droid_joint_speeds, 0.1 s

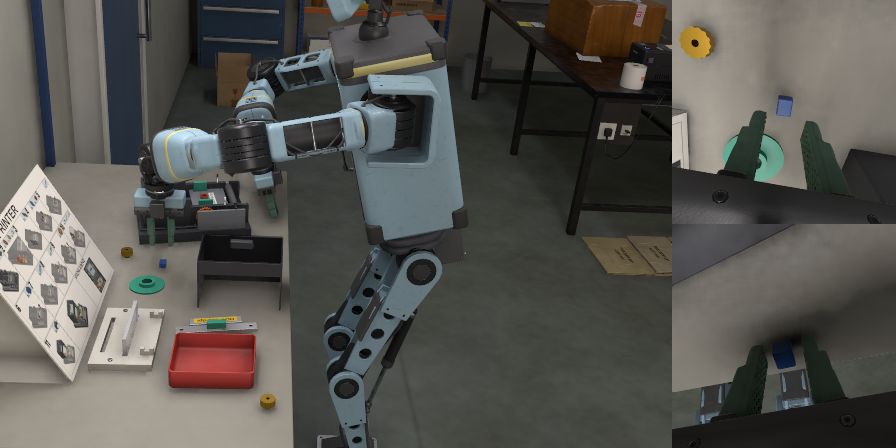R joints 83 35 -103 120 77 -79 86, 268 -122 18, -26 -1 -97, 3 -100 0, 31. L joints 103 29 -111 82 92 -69 -40, 526 181 73, -1 0 -100, -100 4 1, 32. Torso joints 488. Base. Camera 283 1873 959, -9 -89 -44, -100 6 7

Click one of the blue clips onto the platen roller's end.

[0.00, 0.00, 0.00, 0.00, 0.00, 0.00, 0.00, 0.97, 0.00, 0.00, 0.00, 0.00, 0.00, 0.00, 0.00, 0.71, 0.000, 0.000, 0.000, 0.00]
